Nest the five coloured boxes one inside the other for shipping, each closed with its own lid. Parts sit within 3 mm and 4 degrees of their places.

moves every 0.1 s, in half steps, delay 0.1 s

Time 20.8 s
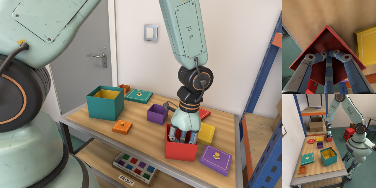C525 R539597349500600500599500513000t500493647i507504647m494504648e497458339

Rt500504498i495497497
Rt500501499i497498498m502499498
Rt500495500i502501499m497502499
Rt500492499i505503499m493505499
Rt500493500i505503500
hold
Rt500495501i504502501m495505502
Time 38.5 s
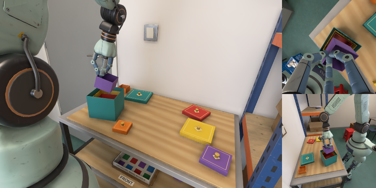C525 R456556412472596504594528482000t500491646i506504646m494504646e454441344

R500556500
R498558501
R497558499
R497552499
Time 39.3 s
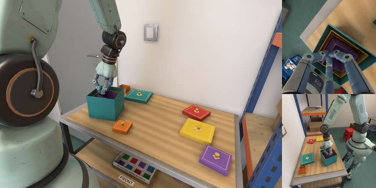C525 R456576412472596504594528482000t500491646i506504646m494504646e457448356

R498524501
R497520499
R500516500
R500510500
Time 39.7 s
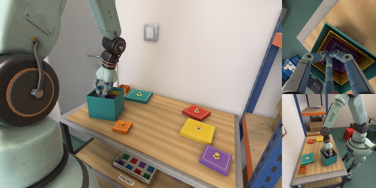C525 R455581412472596504594528482000t500491646i506504646m494504646e458450360

R500508500
hold
hold
hold
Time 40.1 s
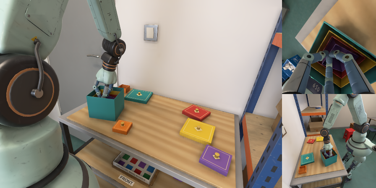C525 R455583412472596504594528482000t500490646i506504646m494504646e459451361

Rt500505498i494496497m506496497
Rt500501500i499500500m501500500
Rt500498500i502501500m498501500
Rt500496499i503502499m497502499
Ri503501499m497501499
Rt500498500i503502500m496502500
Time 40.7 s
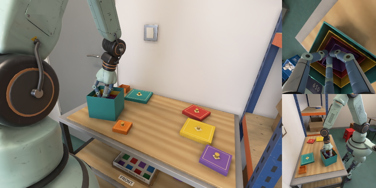C525 R455583412472596504594528482007t500487646i509506646m492506646e459451361

Ri503501501
hold
hold
R503498501m499500500
R504496500
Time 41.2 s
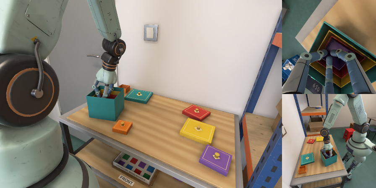C525 R455583412472596504594528482011t500486646i511507647m489507646e459451361

R506494499
R504494498
Ri501501500
Rm499500500
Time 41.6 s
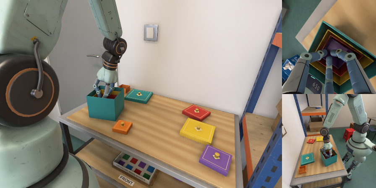C525 R456582412472596504594528482012t500486646i512507647m488507646e459451360

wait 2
R510502497498498492500
R518504496498498483500
R522506496498500479500
R522510496496500478500
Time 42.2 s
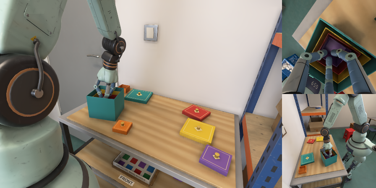C525 R459582411480598503596520483013t500486646i512508647m487507646e458450360

R519518497496498478500
R513524498498498479500
R508522498498500483500
R506516499498500487500
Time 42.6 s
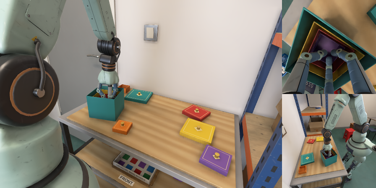C525 R463586411494600501598506483013t500486646i512508647m487507646e456451362

R508510498498500492500
R510504497
R511500499
R509500500
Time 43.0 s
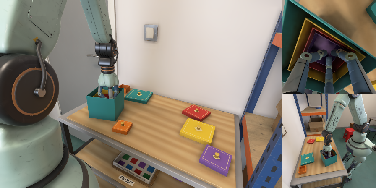C525 R465588410500600500599500483013t500486646i512508647m487507646e456452363

R506500499
R502500499
hold
hold
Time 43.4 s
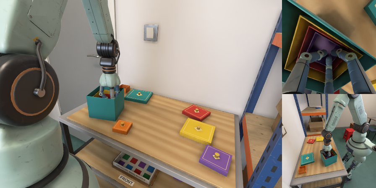C525 R466588410500600500599500483013t500486646i512508647m487507646e456452363

hold
R498494501
R494490501
R494482501
R494474501
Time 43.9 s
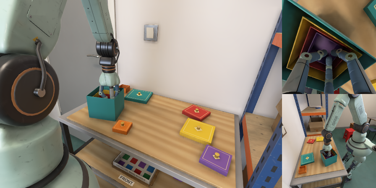C525 R465587410500600500599500483013t500486646i512508647m487507646e456452363

R496458500
R498444501
R502434508
R504434516500498500500
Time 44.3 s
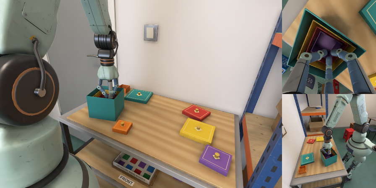C525 R465576411500600500599500483013t500486646i512508647m487507646e454446354

R506452521500486500500
R505474524500474500500
R506488526500466500500
R508492530500464500500
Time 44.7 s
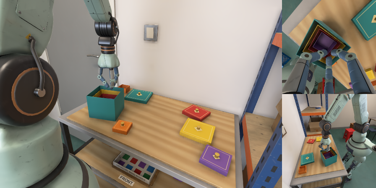C525 R466567416500600500600500496013t500486646i512508647m487507646e453445353

R508496530500462500500
R508498530500462500500
R508500530500462500500
R509500531500464500500
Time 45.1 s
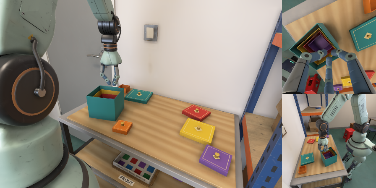C525 R467566422500600500597500525013t500486646i512508647m487507646e454447357

R509500531500464500500
R508500530500462500500
R508500530500462500500
R508500530500464500500
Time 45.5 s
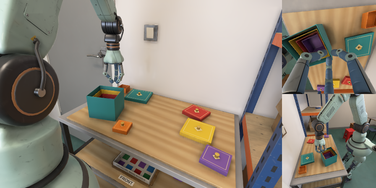C525 R469566429500600500586500551013t500486646i512508647m487507646e455451361

R506500530501464502500
R506502530501462502500
R509502531500462500500
R509502531500464500500
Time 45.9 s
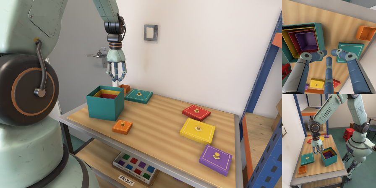C525 R471566435500600500568500573013t500486646i512508647m487507646e456454366

R508504530500464500500
R507506528500462500500
R508508530502462499500
R508510530502464499500
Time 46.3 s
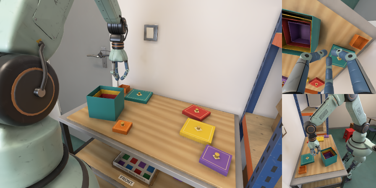C525 R472567442500600499544500590013t500486646i512508647m487507646e457458370

R508510530500464500500
R507512528500462500500
R507512528501462502500
R506514526501464502500
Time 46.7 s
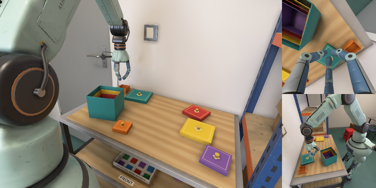C525 R474570448500600500517500599013t500486646i512508647m487507646e459463375

R508516525500464500500
R508516525502464499500
R506516526502462499500
R507514528500462500500
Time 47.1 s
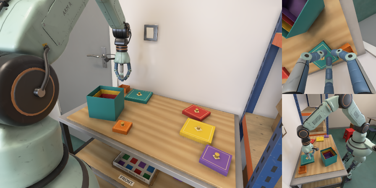C525 R476573454500600500489500599013t500486646i512508647m487507646e460468380

R507516528500462500500
R506516526500462500500
R506516526500462500500
R506516526500464500500
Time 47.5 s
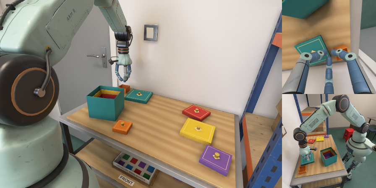C525 R477576460500600500461500592013t500486646i512508647m487507646e461474384

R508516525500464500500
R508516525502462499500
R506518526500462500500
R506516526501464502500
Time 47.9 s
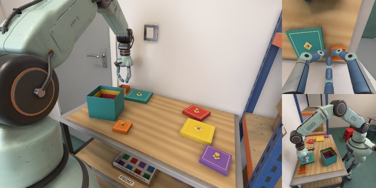C525 R479580465500600500437500577013t500486646i512508647m487507646e462481389

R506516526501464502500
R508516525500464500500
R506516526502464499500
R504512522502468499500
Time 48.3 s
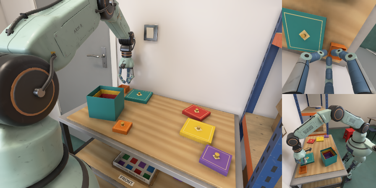C525 R480584471500600499418500557013t500486646i512508647m487507646e463489392

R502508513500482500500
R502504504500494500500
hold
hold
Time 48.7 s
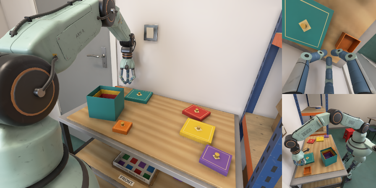C525 R481585473500600500411500546013t500486646i512508647m487507646e463492393

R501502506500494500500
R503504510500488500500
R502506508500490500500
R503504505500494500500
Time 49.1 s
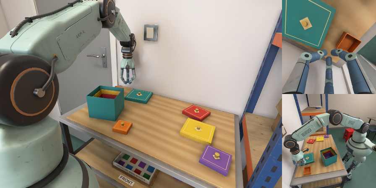C525 R481586474500600500409500542013t500486646i512508647m487507646e463494394

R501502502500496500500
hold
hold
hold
